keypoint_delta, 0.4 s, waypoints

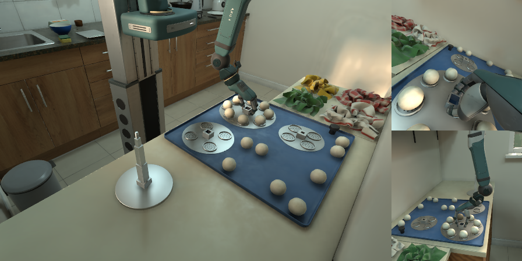R 237 469 814, 24 95 19, 63 0 -77, 24, tips 13 26 124, 22 65 125, 4 67 125. Base. Camera 494, 2 59 81, 100 -3 0

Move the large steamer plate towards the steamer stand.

R470509496572475499541475515t507525492i499485495m500491497 B500500500
